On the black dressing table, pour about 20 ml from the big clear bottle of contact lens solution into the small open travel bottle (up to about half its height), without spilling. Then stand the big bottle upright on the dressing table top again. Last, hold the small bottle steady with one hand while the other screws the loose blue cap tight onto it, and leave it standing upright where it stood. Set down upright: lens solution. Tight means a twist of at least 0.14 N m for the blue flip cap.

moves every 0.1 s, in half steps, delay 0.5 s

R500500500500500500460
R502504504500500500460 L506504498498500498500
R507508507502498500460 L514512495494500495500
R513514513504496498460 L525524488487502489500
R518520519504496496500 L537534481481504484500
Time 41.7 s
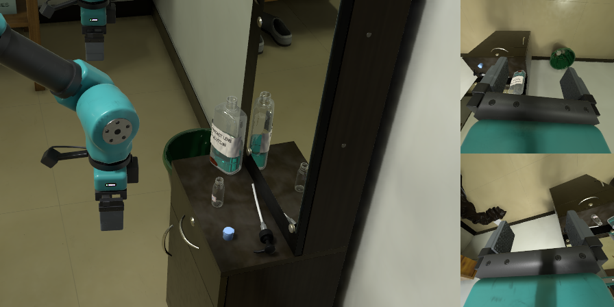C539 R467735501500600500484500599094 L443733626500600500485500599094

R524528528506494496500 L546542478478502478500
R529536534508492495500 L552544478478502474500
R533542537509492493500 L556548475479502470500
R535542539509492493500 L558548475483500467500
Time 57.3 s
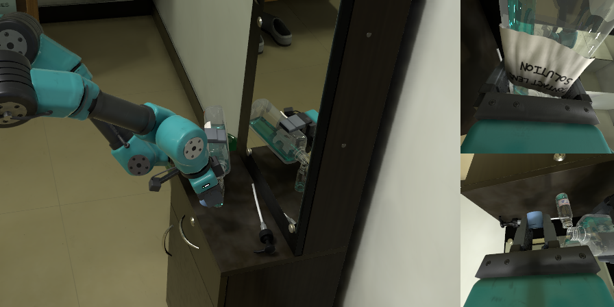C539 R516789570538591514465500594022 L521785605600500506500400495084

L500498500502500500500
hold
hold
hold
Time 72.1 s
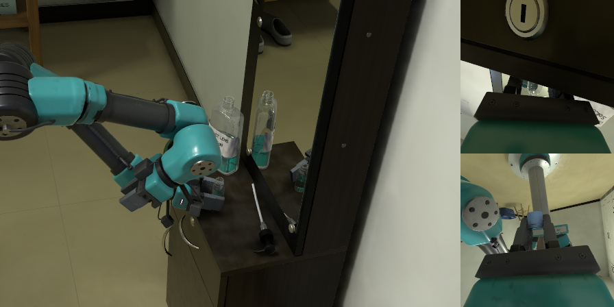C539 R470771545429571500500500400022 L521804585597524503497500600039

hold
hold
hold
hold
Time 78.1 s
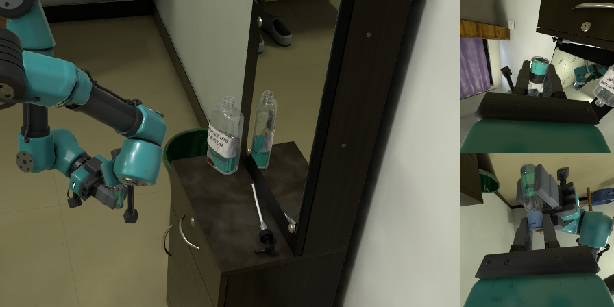C539 R460783577472571565408500460022 L463798571581525446555500583026

R504506498500548500500
R504504500502544500500
R504504500502538500500
R502506498500530502500
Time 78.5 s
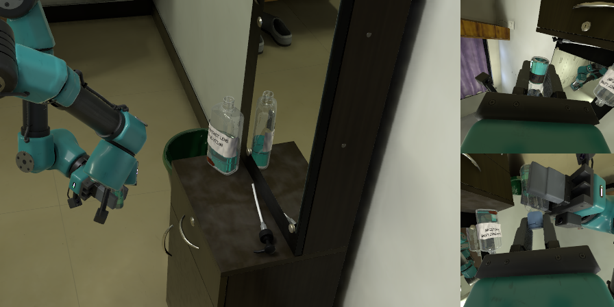C539 R462782577508571570401500512022 L463797571581525446555500583026

R500506498500526502500
R500506500500524500500
R500506500502518500500
R500504498502512502500
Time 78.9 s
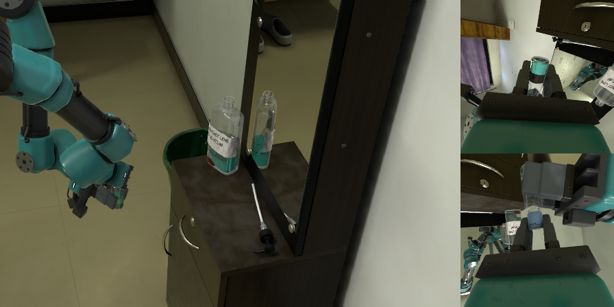C539 R463782577529571564409501540022 L463797571581525446555500583026

hold
R498506500500502500500
hold
hold
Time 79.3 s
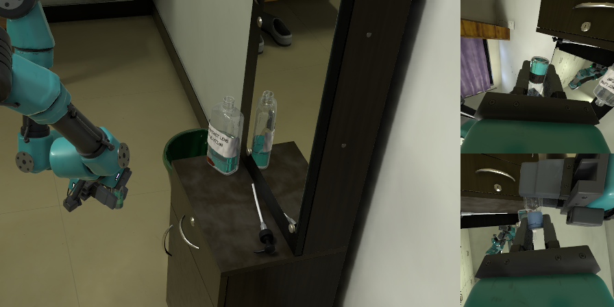C539 R464783577541571557418501557022 L463798571581525446555500583026

hold
R498504500500500502511
hold
R500504502500500500500
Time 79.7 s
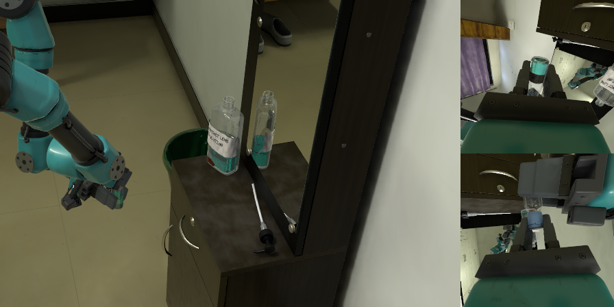C539 R464783577543571556420500560022 L463798571581525446555500583026

hold
R498500500500498500500
R496498500498492502500
R498498500496486502500
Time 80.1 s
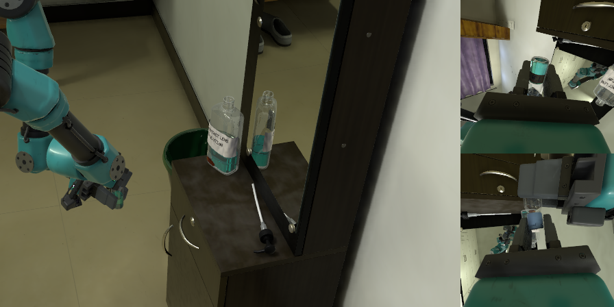C539 R464783577542571556420500560029 L463797571581524446555500583026

R500498500494484502500
R500498500492482503500
R500498502492482503500
R500498502492482503500
